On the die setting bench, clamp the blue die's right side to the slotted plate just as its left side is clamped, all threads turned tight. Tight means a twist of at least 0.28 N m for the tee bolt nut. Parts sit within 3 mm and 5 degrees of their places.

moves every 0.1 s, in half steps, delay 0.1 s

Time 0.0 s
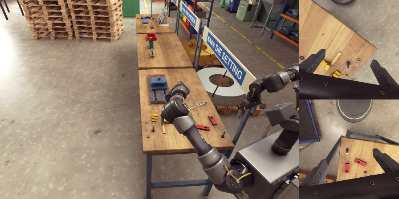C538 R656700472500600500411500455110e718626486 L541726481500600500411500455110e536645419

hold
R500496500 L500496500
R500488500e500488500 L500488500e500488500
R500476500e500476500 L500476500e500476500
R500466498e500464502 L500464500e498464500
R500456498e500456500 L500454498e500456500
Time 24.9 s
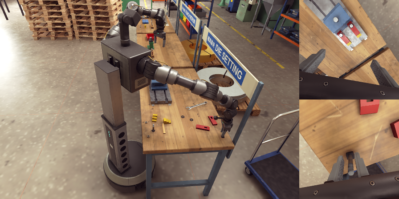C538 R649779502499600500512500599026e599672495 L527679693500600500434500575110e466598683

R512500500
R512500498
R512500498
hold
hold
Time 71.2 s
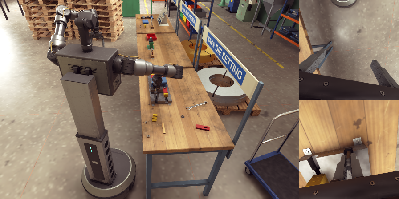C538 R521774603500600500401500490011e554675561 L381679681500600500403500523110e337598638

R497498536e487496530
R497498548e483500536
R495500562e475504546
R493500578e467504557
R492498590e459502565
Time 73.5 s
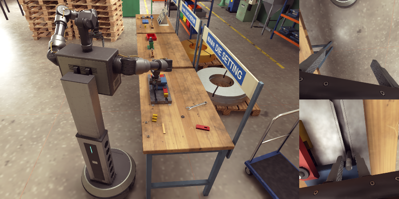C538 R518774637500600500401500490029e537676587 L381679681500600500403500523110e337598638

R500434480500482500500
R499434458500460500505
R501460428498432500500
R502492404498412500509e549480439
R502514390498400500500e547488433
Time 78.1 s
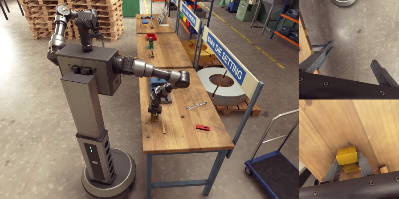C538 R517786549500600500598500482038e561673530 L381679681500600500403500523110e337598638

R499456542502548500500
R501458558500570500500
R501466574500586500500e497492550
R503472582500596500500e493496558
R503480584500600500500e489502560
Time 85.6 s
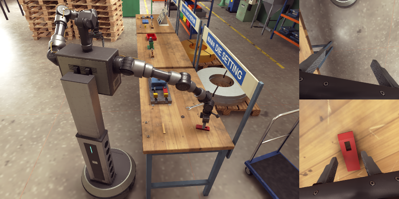C538 R616781525500600500477500403056e562671522 L381679681500600500403500523110e337598638

R498538498e488542514
R500524500
hold
hold
R498498500500500500479
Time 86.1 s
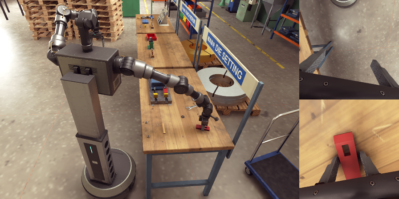C538 R616787524500600500477500403051e559680524 L381679681500600500403500523110e337598638

hold
R500500500
hold
hold
hold
R494480508500496500490
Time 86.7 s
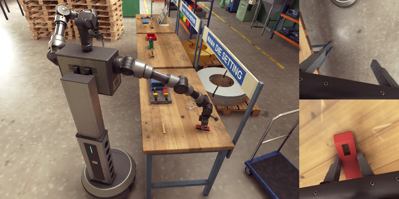C538 R616787524500600500477500403038e559680524 L381679681500600500403500523110e337598638

R484462520500490500500
R459448543500478500500
R431448569500466500500
R412454591500454500500
R404464600500448500500
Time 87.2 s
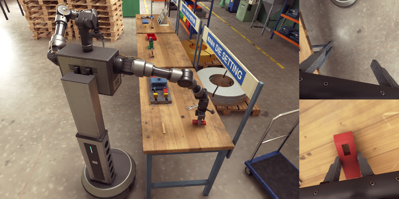C538 R606778535501600500496500400038e563663521 L381679681500600500403500523110e337598638

R404472604500448502500
R404476604500448502500
R404476604500448502500
R404476602500448500500
R404474602500448500500
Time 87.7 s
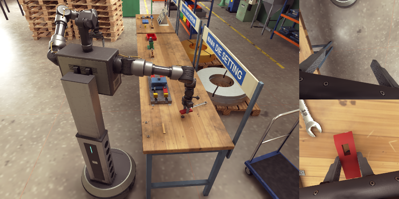C538 R582772561500600500541499409038e564657521 L381679681500600500403500523110e337598638

R404474602500448500500
R402474604500448502500e497504574
R404476604500448502500e493502586
R404476602500448502500e486504594
R404476600500448500500e480504600
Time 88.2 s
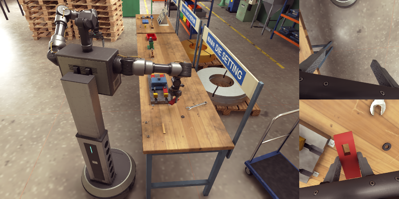C538 R558766588500600500578500438038e564658538 L381679681500600500403500523110e337598638

R404476600500448500500e474502602
R404474602502448500500e466502607
R404474602500450500500e458498609
R406476600500450500500e450498609
R412482595500452500500e446496601
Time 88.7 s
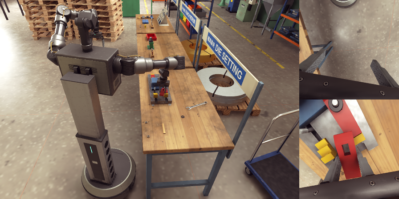C538 R534761614500600500598499479038e556659564 L381679681500600500403500523110e337598638

R421490585502456502500
R443506557500470500500
R467516533500482500500
R486514512
hold
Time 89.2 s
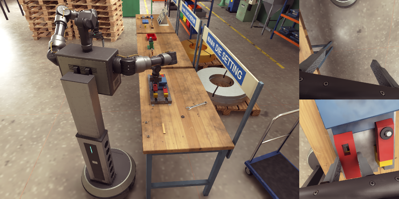C538 R518762630500600499600500508038e543661585 L381679681500600500403500523110e337598638

hold
hold
hold
R500500500
R500504500
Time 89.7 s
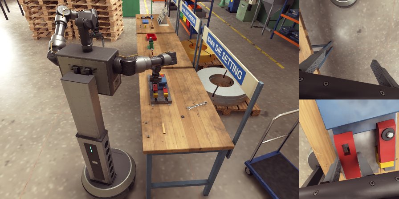C538 R518762630500600500600500508038e543661585 L381679681500600500403500523110e337598638

R502508500
R500508500
R500508500
R498508500
R498508500
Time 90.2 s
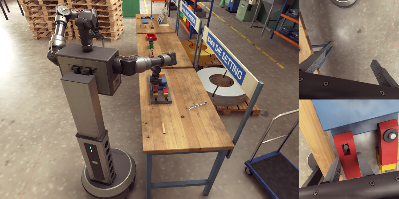C538 R519765630500600500600500508038e543662585 L381679681500600500403500523110e337598638

R498508500
R500508498
R500508498
R500508498
R500508500
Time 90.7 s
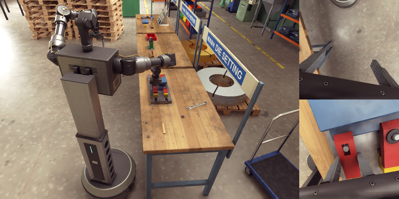C538 R519768630500600500600500508038e542664586 L381679681500600500403500523110e337598638

R500508500
R498508500
R498506498
R500502498
hold
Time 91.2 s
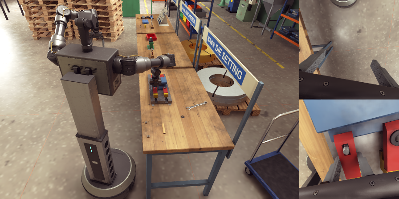C538 R519771630500600500600500508038e541666586 L381679681500600500403500523110e337598638

hold
hold
R500500500500500500513
hold
hold
hold
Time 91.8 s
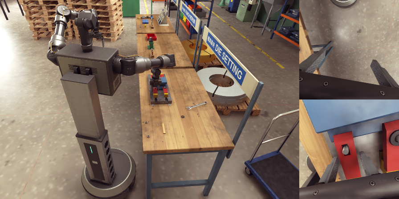C538 R519771630500600500600500508051e541666586 L381679681500600500403500523110e337598638

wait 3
R502478494500506500500
R510458484500516500500
R533452463500546500500
R553462439500576500500
R569480419500596500500e557486413
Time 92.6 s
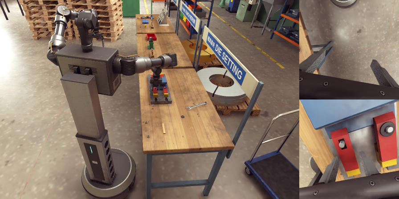C538 R521764627500600500600500494051e546663581 L381679681500600500403500523110e337598638

R574498411500602500500
R573510413500606500500
R574518411500608500497
R574522411500608500500
R573524413500606500500
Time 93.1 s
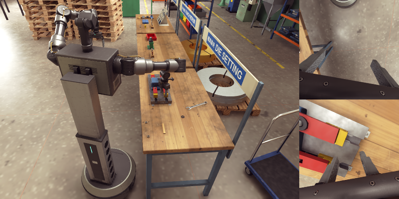C538 R540764605500600500556500417051e558662557 L381679681500600500403500523110e337598638

R573526413500606500500
R576528411500608500500
R573526413500606500500
R575526413500606500500e509486436
R573526413500606500500
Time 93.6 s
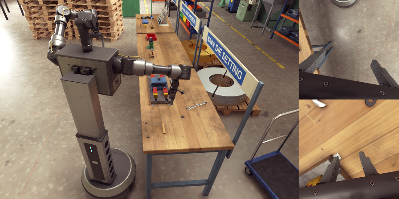C538 R559770583500600500465500406048e563663535 L381679681500600500403500523110e337598638

R573524413500606498500
R569524417500600500500
R561524427500588500500
R545526449500564500500
R529526466500542498500
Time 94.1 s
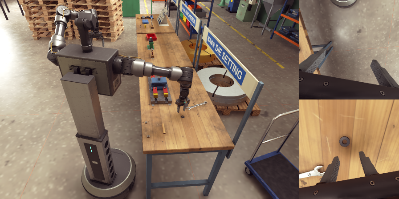C538 R577777562500600500405500468048e564661523 L381679681500600500403500523110e337598637

R510516486
R502506496500506500500
hold
hold
hold
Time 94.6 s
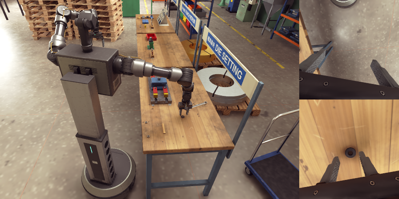C538 R580781557500600500401500487048e564662522 L381679681500600500403500523110e337598637

R496512500500500500497
R494526500500500500495
R494534500
R496530500
hold
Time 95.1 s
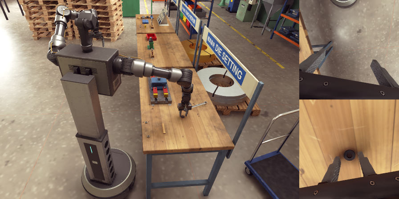C538 R580785557500600500401500487043e563665524 L381679681500600500403500523110e337598637

R500504498
hold
R500500500500500500478
hold
hold
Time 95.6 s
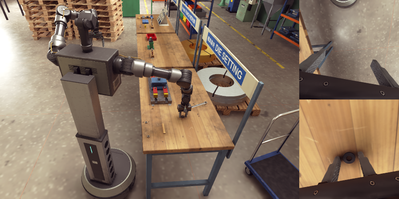C538 R580787557500600500401500487039e563666525 L381679681500600500403500523110e337598637

hold
hold
hold
R498500500500500498490
R498498502
R490484512500500500500
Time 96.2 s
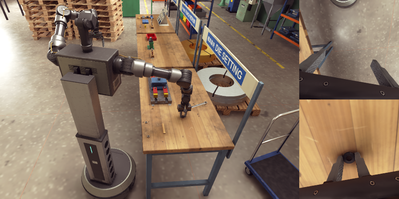C538 R579787557501600500401501487028e563666525 L381679681500600500403500523110e337598637

R480466526
R457458553
R437458579500502500500
R422458599
R418458607e495506562
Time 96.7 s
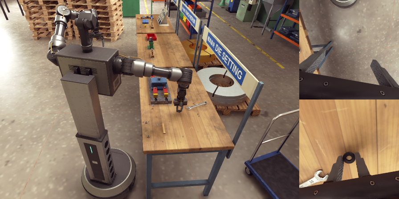C538 R570779570501600500401501488028e564664527 L381679681500600500403500523110e337598637

R416460609e493504574
R416460611500502500500
R418460607
R416460607500502500500
R414460607500502502500
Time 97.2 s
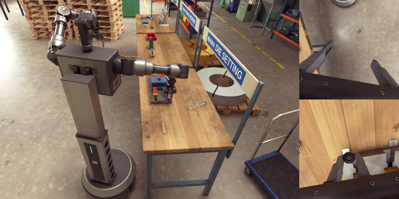C538 R548768598501600500401501489028e561666545 L381679681500600500403500523110e337598637

R416460607
R416460609500502500500
R416464607e446492611
R418478603500502500500e438492609
R428494589500502500500e436490599
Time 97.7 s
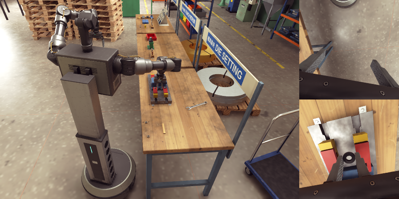C538 R527758626500600500400500491028e551667572 L381679681500600500403500523110e337598637

R451516561500502500500e451502565
R475526534
R492524510
hold
hold
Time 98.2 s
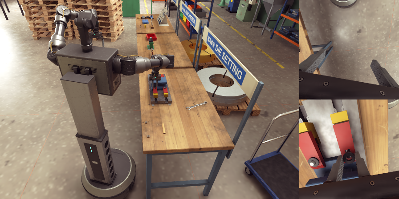C538 R518762637500600500400500492028e540667587 L381679681500600500403500523110e337598638

R500498500
hold
hold
hold
R500500500
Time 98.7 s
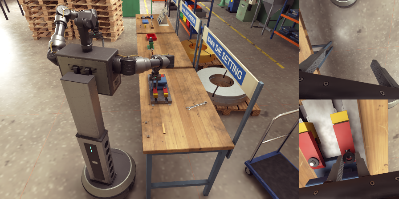C538 R518762637500600500400500492028e540668587 L381679681500600500403500523110e337598638

hold
R500500500
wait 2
R500502500
R502506500
R502510500
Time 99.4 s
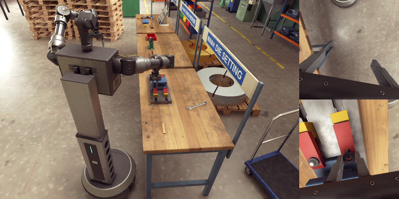C538 R518762637500600500400500492028e540668587 L381679681500600500403500523110e337598638

R500510500
R500510500
R500512500
R500512500
R500512500
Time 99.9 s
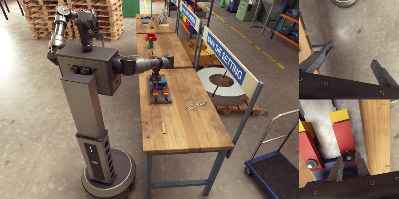C538 R518765637500600500400500492028e539669587 L381679681500600500403500523110e337598638

R500508500
hold
hold
R500500500500500500510
hold
hold
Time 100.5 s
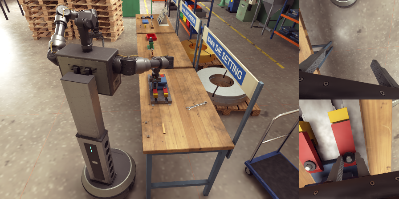C538 R518767637500600500400500492028e539670587 L381679681500600500403500523110e337598638

hold
hold
hold
R498480490500496500500
R496462474500490500500
R489462438500472500500
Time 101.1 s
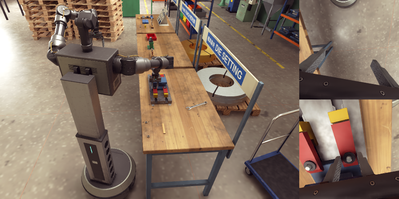C538 R518766637500600500400500491038e539670587 L381679681500600500403500523110e337598638

R482478400500456500500
R478500374500444500500e551492429
R478516366500440500497e543500431
R476528362498438500500e535510433
R474532364498438500500e529520432
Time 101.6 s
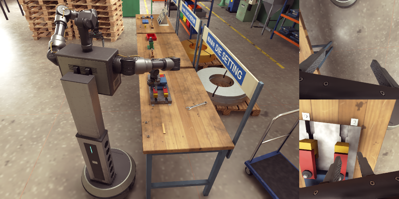C538 R514762612501600501411501454038e551666573 L381679681500600500403500523110e337598638

R474534366498438502500e525520432
R474534364498438502500
R476532366500438500500
R476532366500440500500
R476532366500440500500
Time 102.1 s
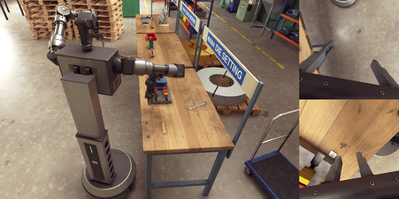C538 R507771577500600500449500414035e557672555 L381679681500600500403500523110e337598638

R476534366498440500500
R478530376498442500500e507522422
R480526390500448500500e507512422
R485520416500460500500
R491514442500474500500
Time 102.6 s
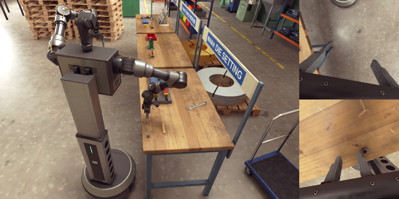C538 R501779545500600500497500400035e559679535 L381679681500600500403500523110e337598638

R495508470500486502500
hold
hold
hold
hold
